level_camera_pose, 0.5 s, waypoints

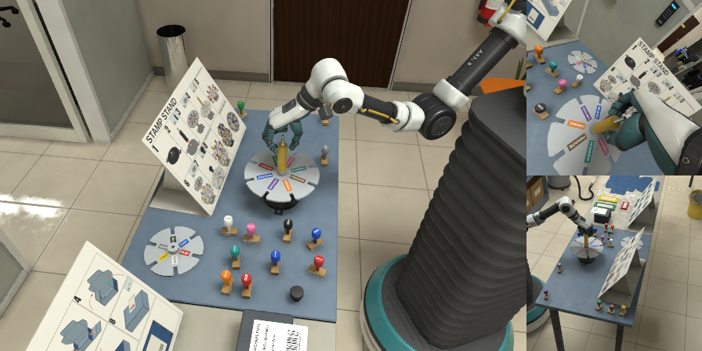R 43 689 793, 0 100 0, -100 0 -2, 29, tips 14 25 124, 24 68 125, 6 69 125, -10 41 61, -22 40 55. Base. Camera 888, -1 71 71, 100 1 0
R511672448500600500400500498029t500500500i500500500m500500500r500500500l500500500 B500500500

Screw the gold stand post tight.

R511672448500600500400500498020t501503500i500492501m501499500r500499505l501500505
